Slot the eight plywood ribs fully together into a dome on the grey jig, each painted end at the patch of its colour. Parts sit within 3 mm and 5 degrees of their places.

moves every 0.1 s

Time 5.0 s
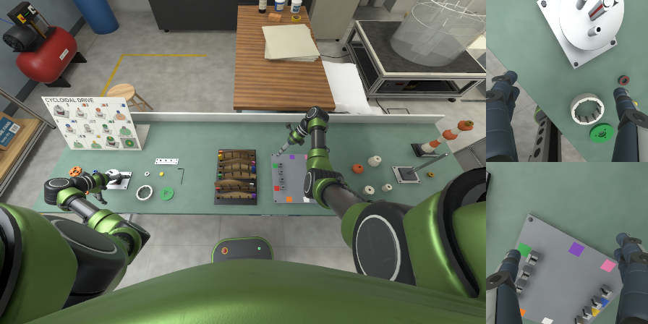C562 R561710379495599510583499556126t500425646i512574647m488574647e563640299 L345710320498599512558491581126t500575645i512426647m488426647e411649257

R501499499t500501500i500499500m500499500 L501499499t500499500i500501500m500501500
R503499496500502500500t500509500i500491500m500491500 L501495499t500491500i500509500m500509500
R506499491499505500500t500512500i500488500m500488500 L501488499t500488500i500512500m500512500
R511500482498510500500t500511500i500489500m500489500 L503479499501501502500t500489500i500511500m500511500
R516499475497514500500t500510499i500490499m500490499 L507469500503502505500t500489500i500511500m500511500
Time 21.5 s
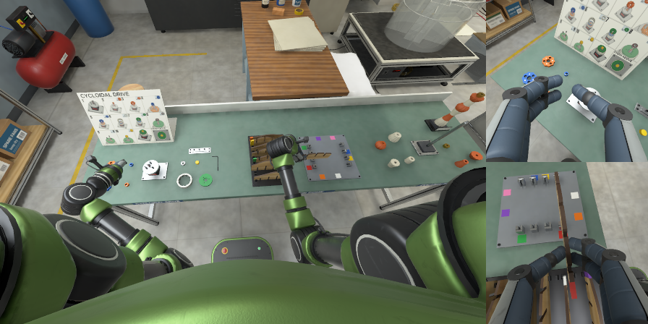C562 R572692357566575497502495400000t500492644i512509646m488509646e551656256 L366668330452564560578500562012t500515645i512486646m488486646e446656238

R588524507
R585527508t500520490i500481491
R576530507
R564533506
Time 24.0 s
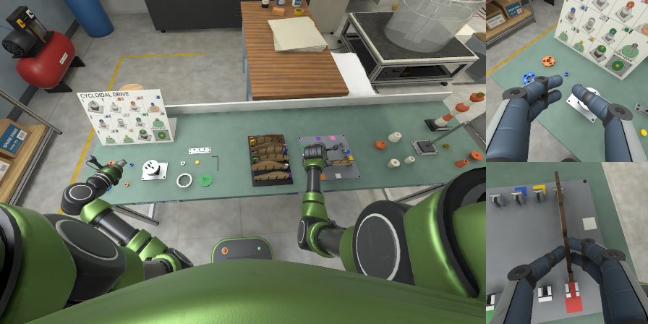C562 R611714360564577494500492400000t500492645i512509646m488509646e557655263 L366668330452564560578500562012t500515645i512486646m488486646e446656238

R499509499500500497500
R499511499500500496500
R498511499501500496500
R499509499
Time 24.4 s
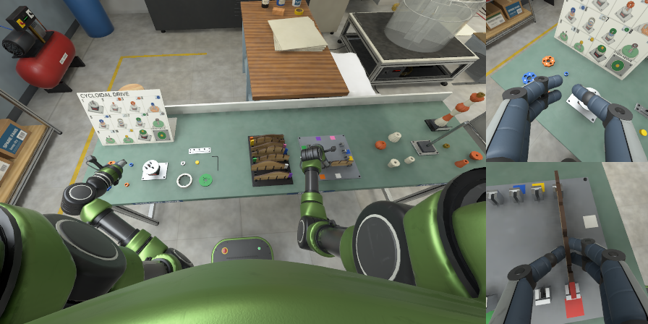C562 R610717360567574494500492400000t500492645i512509646m488509646e556655263 L366668330452564560578500562012t500515645i512486646m488486646e446656238

R499507499
hold
hold
hold
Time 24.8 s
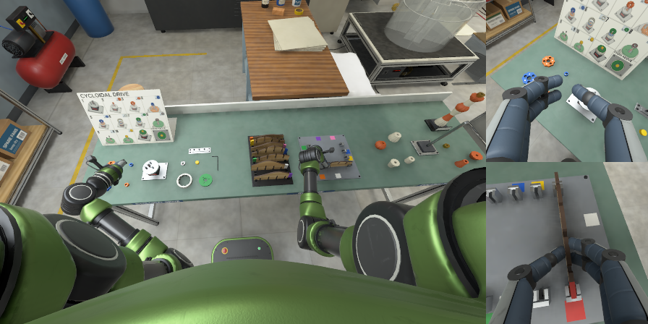C562 R610719360568573494500493400000t500492645i512509646m488509646e556655263 L366668330452564560578500562012t500515645i512486646m488486646e446656238

hold
Rt500515493i500485493m500486494
Rt500505498i500495498m500495498
Rt500499500i500501500m500501500
Rt500498500i500502500m500502500
Rt500497500i500503500m500503500
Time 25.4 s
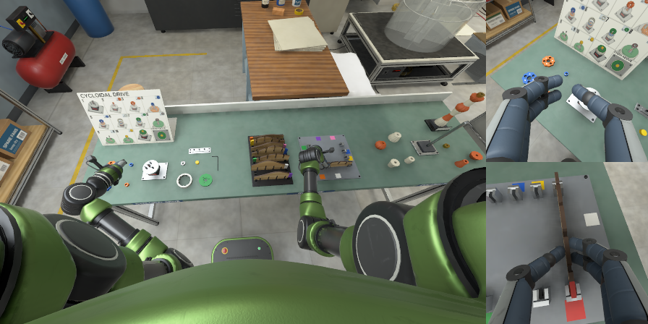C562 R610719360568573495500493400005t500489645i512511647m488511647e556655264 L366668330452564560578500562012t500515645i512486646m488486646e446656238

Rt500497500i500503500m500503500
hold
Rt500497500i500502500
Rm500501500
Rt500498500i500501500m500501500
Ri500501500
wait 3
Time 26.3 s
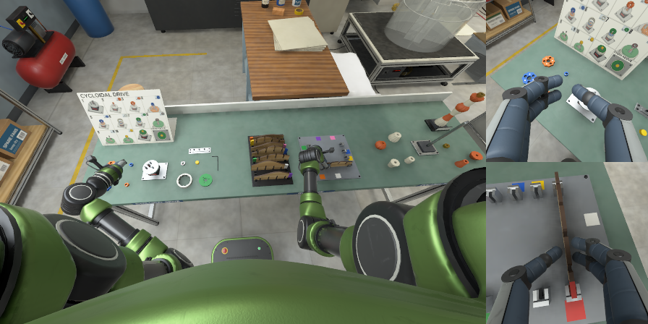C562 R610719360568573495500493400013t500485645i512514647m488514647e556655263 L366668330452564560578500562012t500515645i512486646m488486646e446656238

R501498499t500495500i500504500m500505500
R501492499t500487500i500513500m500513500
R500484499t500479500i500521500m500521500
R498472499t500475500i500526500m500526500
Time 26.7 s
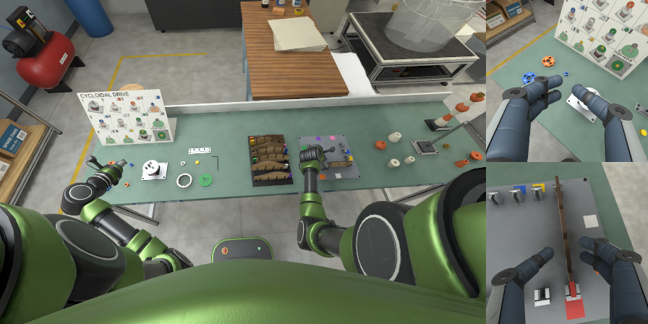C562 R610717360568573495500493400042t500470645i512529647m488529647e556655263 L366668330452564560578500562012t500515645i512486646m488486646e446656238

R493463499500502501500t500480500i500520500m500520500
R480458498500508504500
R465459498501514507500t500495500
R448463498502520510500
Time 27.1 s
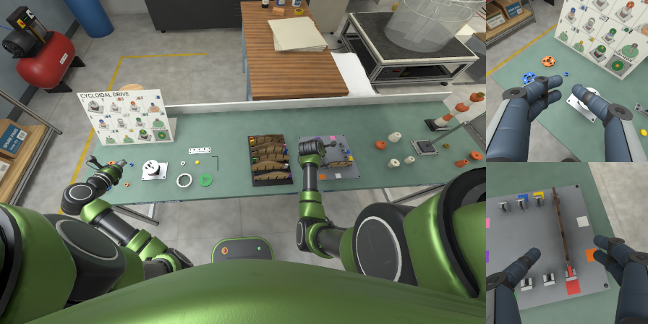C562 R603705360564576490492493401073t500454645i512544647m488544647e555655262 L366668330452564560578500562012t500515645i512486646m488486646e446657238

R435467498504525512500
R427471498505528513500
R423475499506530513500
R421479500507531513500
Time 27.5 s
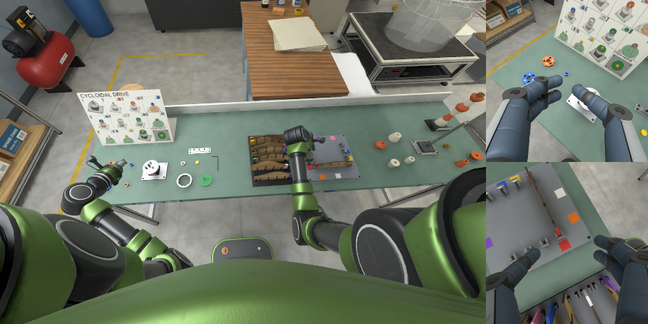C562 R584697359550584479468495405073t500454645i512545647m488545647e553654268 L366668330452564560578500562012t500515645i512486646m488486646e446656238

R420483501508531513500
R420487502509531512500
R419492503510531511500
R419497504511531511500
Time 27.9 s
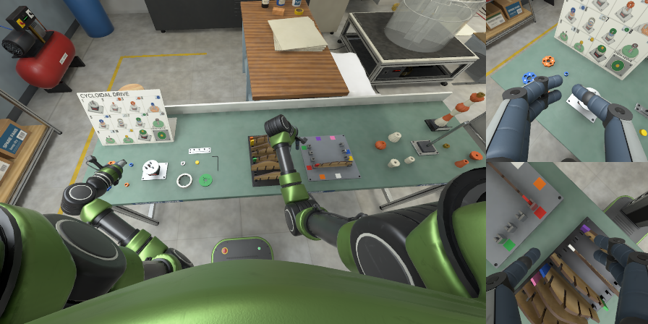C562 R559693360531591474440498420074t500454645i512545647m488545647e547652276 L366668330452564560578500562012t500515645i512486646m488486646e446656237

R419502505512531510500
R420507506513531509500
R421511506513531508500
R422516507514531506500
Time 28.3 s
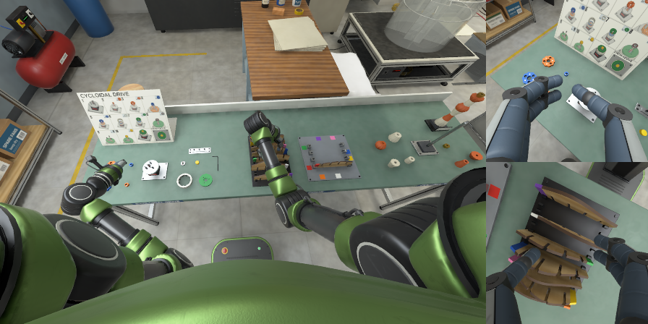C562 R531695362513597480415500447074t500454645i512545647m488545647e540649282 L366668330452564560578500562012t500515645i512486646m488486646e446656237

R423520508514531505500
R425527508515531504500
R429533508514529503500
R439539506513525502500
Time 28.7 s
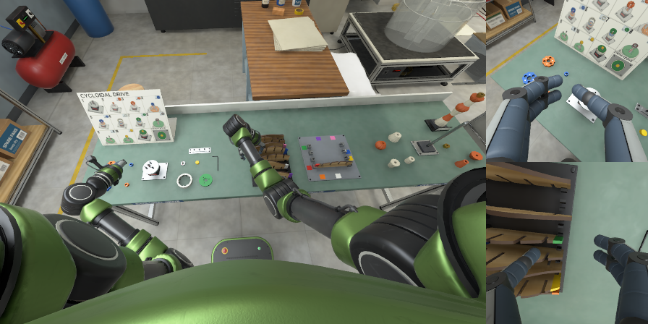C562 R507704365505600492403503477074t500454645i512545647m488545647e531644289 L366668330452564560578500562012t500515645i512486646m488486646e446656237

R452542505510520501500
R468539503508514501500
R481533501505509501500
R491522500
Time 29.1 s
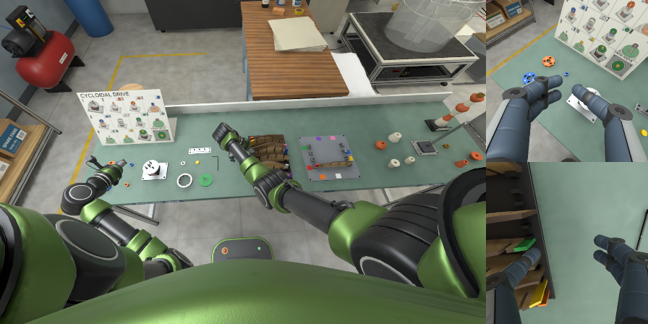C562 R497716366504600500400504492074t500454645i512545647m488545647e523637295 L366668329452564560578500562012t500515645i512486646m488486646e447656237

hold
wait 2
R501499499
hold
hold
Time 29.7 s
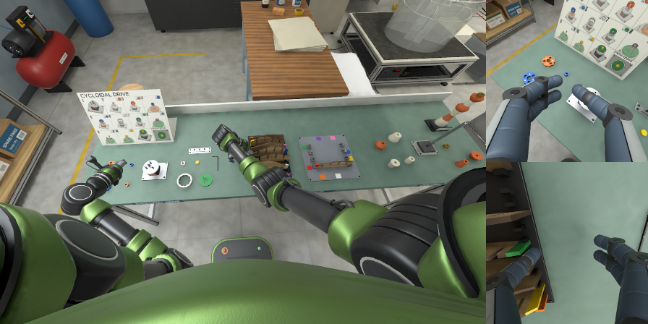C562 R496718367503600500400503493074t500454645i512545647m488545647e521636296 L366668329452564560578500562012t500515645i512486646m488486646e447656237

R502501499
R502502499
R502504498
R502504498
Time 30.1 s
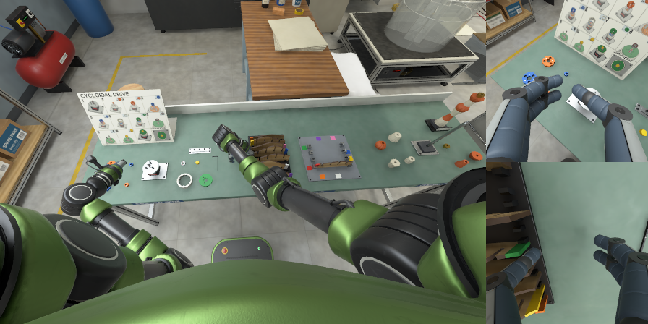C562 R496719367503600500400503493074t500454645i512545647m488545647e521636296 L366668329452564560578500562012t500515645i512486646m488486646e446656237

R502505498
R502504498
R502504499
R502503499
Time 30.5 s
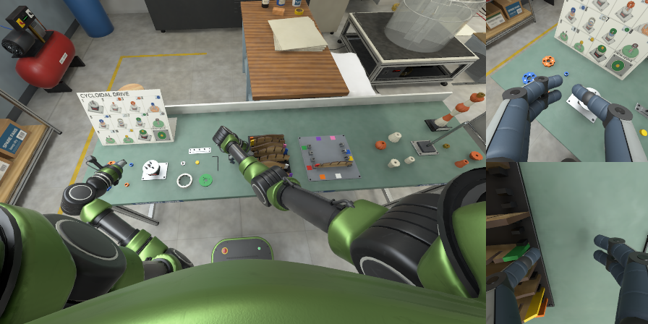C562 R496721366503600500400503493074t500454645i512545647m488545647e521635296 L366668329452564560578500562012t500515645i512486646m488486646e447656237

R506502499
R511501499
R517500500
R521499500
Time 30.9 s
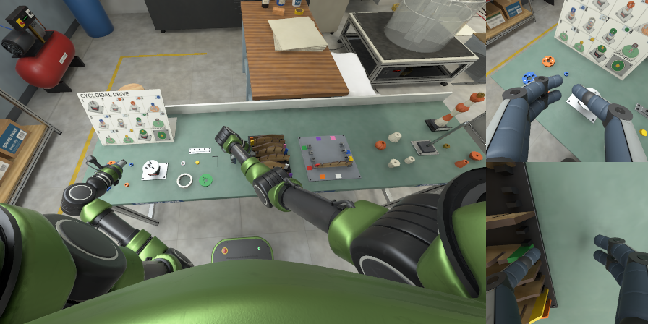C562 R500721367503600500400503493074t500454645i512545647m488545647e523636296 L366668329452564560578500562012t500515645i512486646m488486646e447656237

R525499500
R527499500
R528500501
R528500501
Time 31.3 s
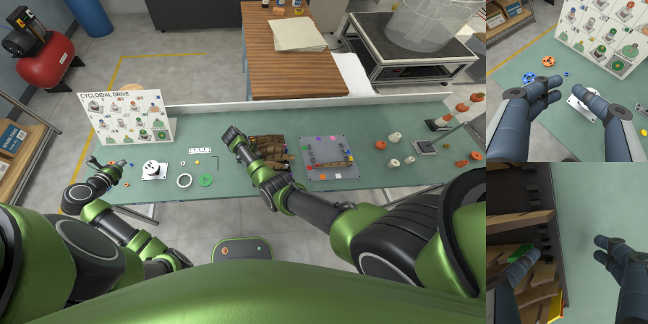C562 R506721367503600500400503493074t500454645i512545647m488545647e527640293 L366668329452564560578500562012t500515645i512486646m488486646e446656237

R528500501
R527499500
R525499500
R521499500
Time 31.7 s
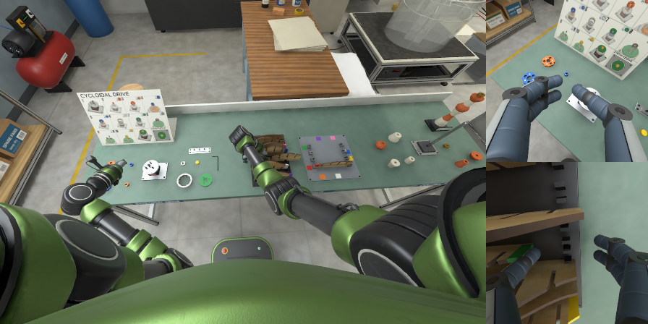C562 R515721367503600500400503493074t500454645i512545647m488545647e532642291 L366668329452564560578500562012t500515645i512486646m488486646e446656237

R514499500
R507500500
R500500499
R496499499
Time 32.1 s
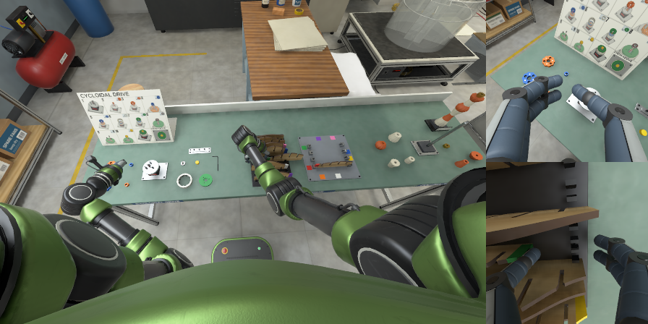C562 R517721368503600500400503493074t500454645i512545647m488545647e533643290 L366668330452564560578500562012t500515645i512486646m488486646e446656237

hold
hold
hold
hold
R501492498t500504500i500496500m500496500
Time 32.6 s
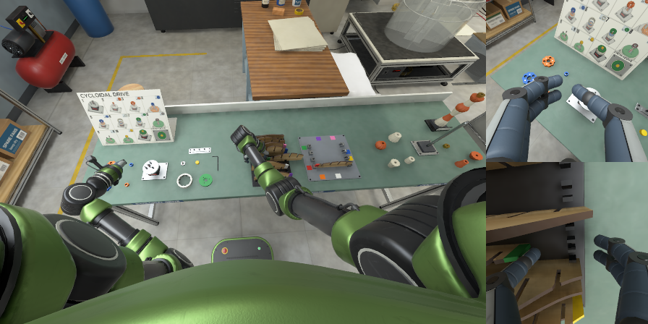C562 R516721368503600500400503493074t500454645i512545647m488545647e532643291 L366668329452564560578500562012t500515645i512486646m488486646e446656237

R502484498499498500500t500512500i500488500m500488500
R506472498497494500500t500512500
R512462498494489499500t500512500i500488500m500488500
R520454497489482499500t500512500i500488500m500488500
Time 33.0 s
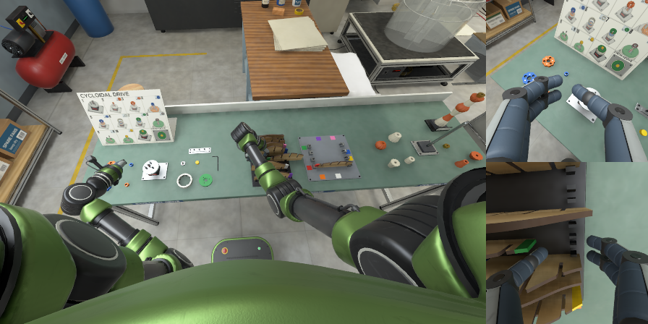C562 R517715367504600498401503488051t500466646i512533647m488533647e534644289 L366668329452564560578500562012t500515645i512486646m488486646e446656237

R527450496485475498500t500512500i500488500m500488500
R534453495482469496500t500512500i500487500m500487500
R539459495481465494500t500506500i500495500m500495500
R542467495480463491500t500507498i500494498m500494498
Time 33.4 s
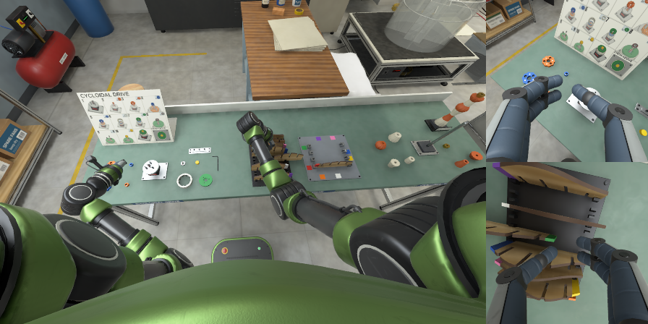C562 R526700366509598483409502459024t500479646i512520647m488520647e537645288 L366668330452564560578500562012t500515645i512486646m488486646e446656237

R545474497480461489500t500503500i500496500m500496500
R546483498481461487500t500505499i500495499m500496499
R547490500483461485500t500512495i500490497m500490497
R547499502484461483500t500501500i500499500m500499500
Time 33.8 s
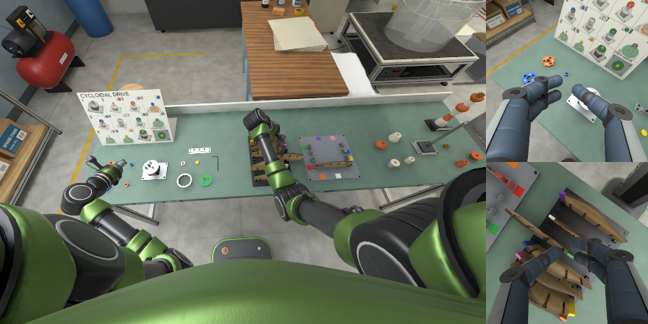C562 R540694365531591472433500426012t500485644i512515646m488515646e540647286 L366668329452564560578500562012t500515645i512486646m488486646e446656237

R546506504486461482500t500507497i500494498m500494498
R546513506488461481500t500495503i500503502m500502502
R544518507490462480500t500503499i500497499m500497499
R539521508493465481500t500495503i500503502m500503502
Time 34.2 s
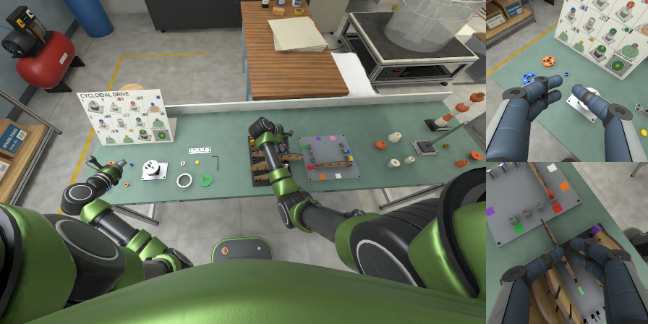C562 R555696368558578478468497405008t500487644i512513645m488513646e543650280 L366668329452564560578500562012t500515645i512486646m488486646e446656237

R534521508495469482500t500497502
R527518507497475486500
R520514505499481489500
hold
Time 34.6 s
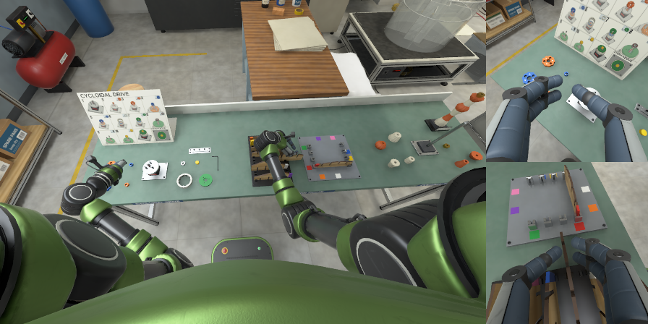C562 R565702371575566494496495400013t500485646i512514647m488515647e545652274 L366668330452564560578500562012t500515645i512486646m488486646e446656238

R506505501500494497500
hold
hold
hold
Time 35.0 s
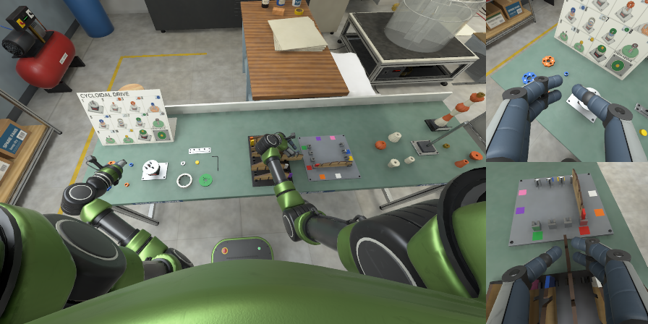C562 R566703371577564498501495400013t500484646i512514647m488515647e546653272 L366668330452564560578500562012t500515645i512486646m488486646e446656238

hold
R501508498
R501516498
R501524499
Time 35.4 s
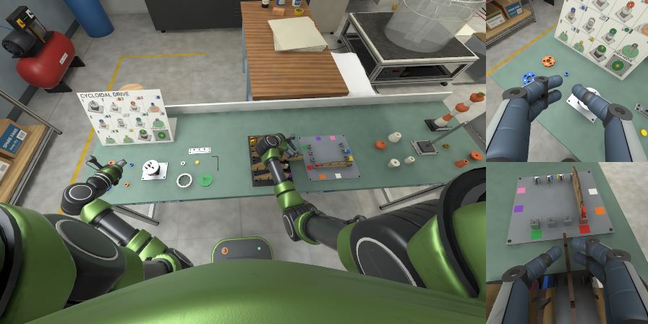C562 R566706371577564498501495400013t500484646i512514647m488515647e546653273 L366668330452564560578500562012t500515645i512486646m488486646e446656238

R501526499t500505500i500495500m500495500
R501523499
R501519499t500506500i500494500m500494500
R500512499t500506500i500494500m500494500
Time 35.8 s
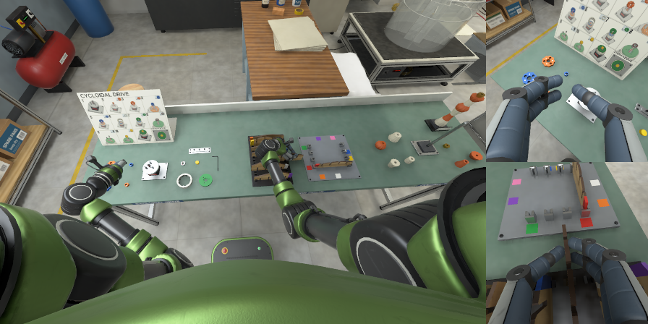C562 R566713371577564498501495400004t500489646i512510647m488510647e546652274 L366668330452564560578500562012t500515645i512486646m488486646e446656237

Rt500501500i500497500m500494500
Rt500505497i500495498m500496498
R501501499t500514492i500489494m500489494
Rt500523487i500483491m500484491
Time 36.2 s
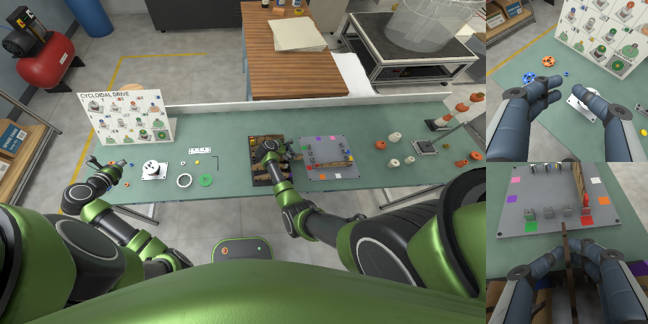C562 R566714371577564498501495400001t500490645i512508647m488508647e545652275 L366668330452564560578500562012t500515645i512486646m488486646e446656238

Rt500524487i500482491m500482491
Ri500482491
Rt500522488m500482491
R500499499
R500494499
R500487499
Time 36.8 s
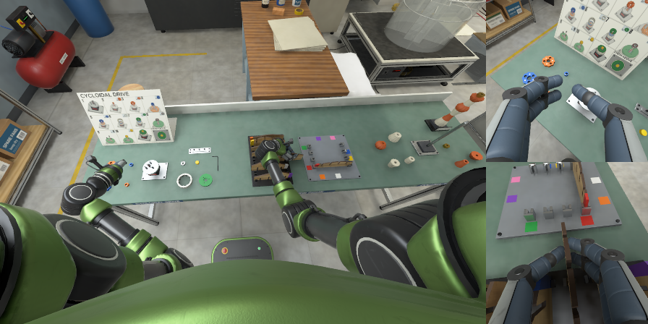C562 R566714371577564498501495400000t500491645i512508646m488508646e545652275 L366668330452564560578500562012t500515645i512486646m488486646e446656238

R501478499
R502468499
R508456502
R517445505
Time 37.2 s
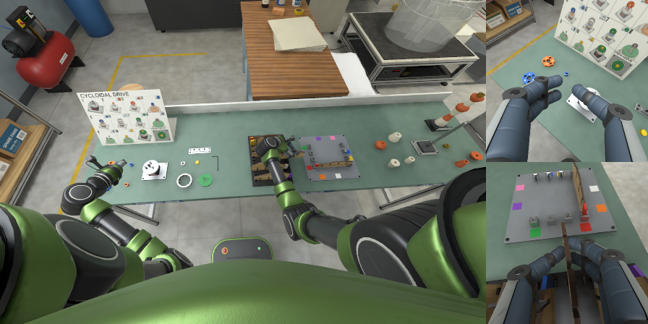C562 R567706371576564498501495400000t500491645i512508646m488508646e546653273 L366668330452564560578500562012t500515645i512486646m488486646e446656237

R533440511500500499500
R550441517
R567452523
R578466527
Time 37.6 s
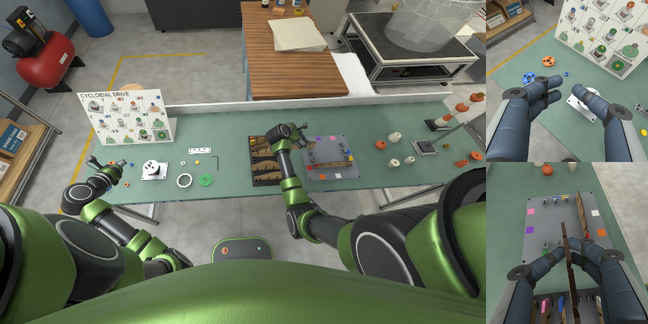C562 R579689376577564498501495400000t500491645i512508646m488508646e549652274 L366668330452564560578500562012t500515645i512486646m488486646e446657238

R584486529
R586504529501500499500
R584522528
R579535526501499498500
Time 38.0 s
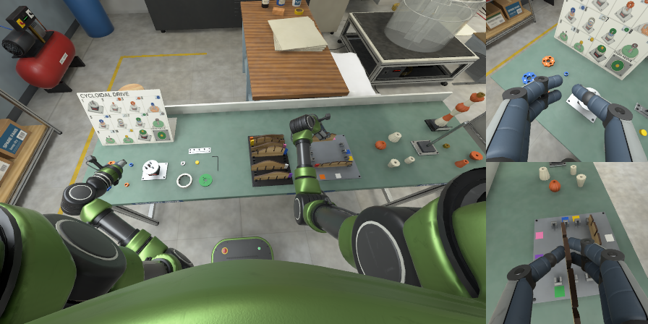C562 R605687385577563498501495400000t500491645i512508646m488508646e556649283 L366668330452564560578500562012t500515645i512486646m488486646e446656237

R570543523
R559544520
R545537515
R532529510
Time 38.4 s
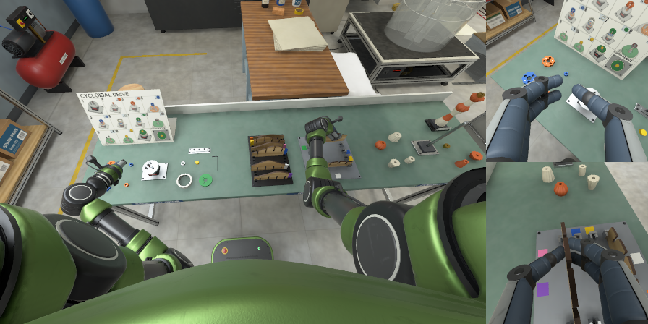C562 R625700392578562498501495400000t500491645i512508646m488508646e563643294 L366668329452564560578500562012t500515645i512486646m488486646e446656237

R519518505
hold
hold
hold
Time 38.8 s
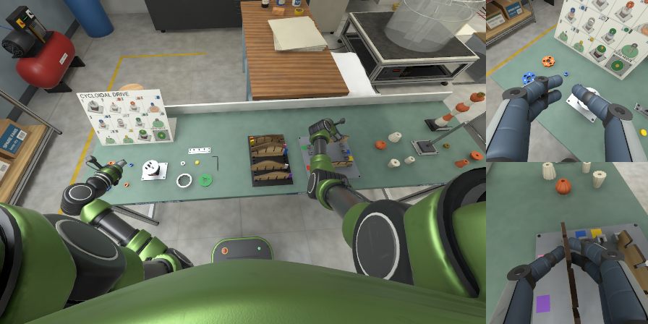C562 R630704394578562499502496400000t500491645i512508646m488508646e566640298 L366668329452564560578500562012t500515645i512486646m488486646e446656237

hold
hold
hold
R499501499499501499500
R498502499
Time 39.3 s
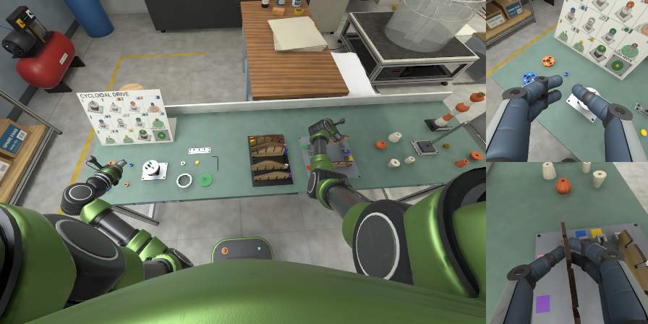C562 R629705394578562498501495400000t500491645i512508646m488508646e566640298 L366668329452564560578500562012t500515645i512486646m488486646e446656237

R497504499499502498500
R497505499499502498500
R498506499499502498500
R499507499
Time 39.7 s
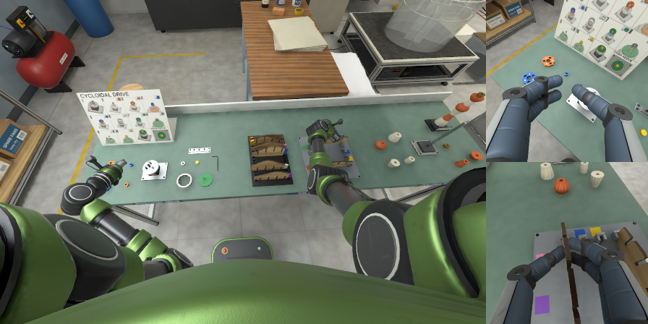C562 R629707394580560496499494400000t500491645i512508646m488508646e566638301 L366668329452564560578500562012t500515645i512486646m488486646e446656237

R498507499
R497506499
R497505499500500501500
R499506499t500521489i500481490m500481490
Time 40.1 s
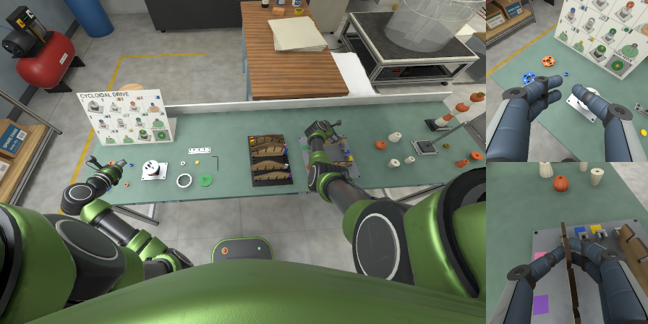C562 R628709394580560495499494400000t500491645i512508646m488508647e566637303 L366668329452564560578500562012t500515645i512486646m488486646e446656237

R500507498500500502500
R502508498500500503500
R502509499500500504500
R503509499500500504500
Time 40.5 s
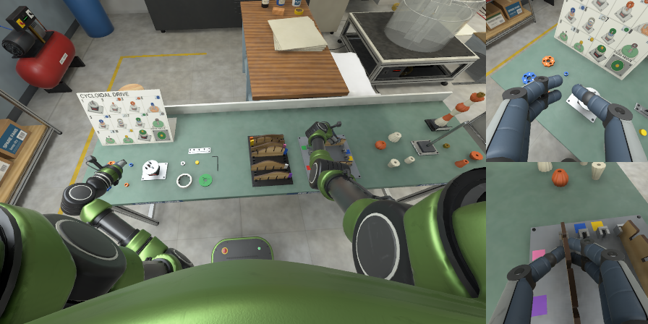C562 R629712394578563495499494400000t500491645i512508646m488508646e567635304 L366668329452564560578500562012t500515645i512486646m488486646e446656237

R502508499
R501506499500500502500
hold
R500500499
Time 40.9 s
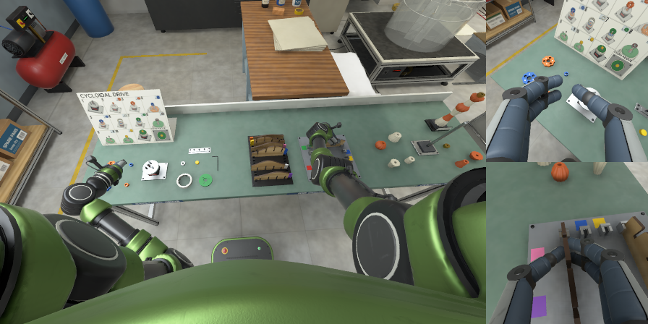C562 R629714394577564495499493400000t500491645i512508646m488508646e568633307 L366668329452564560578500562012t500515645i512486646m488486646e446656237

hold
hold
Rt500511495i500491496m500490495
Rt500501500i500499500m500499500
Rt500498500i500501500m500501500
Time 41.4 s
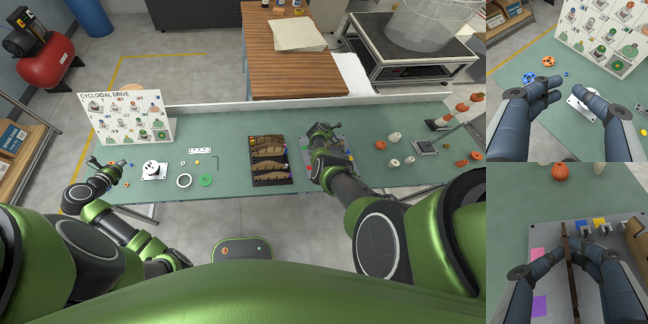C562 R629714394576564495499493400001t500491645i512509646m488509647e568633307 L366668329452564560578500562012t500515645i512486646m488486646e446656237

Rt500497500i500502500m500502500
Rt500497499i500503499m500503499
Rt500497500i500504500m500503500
Rm500504500
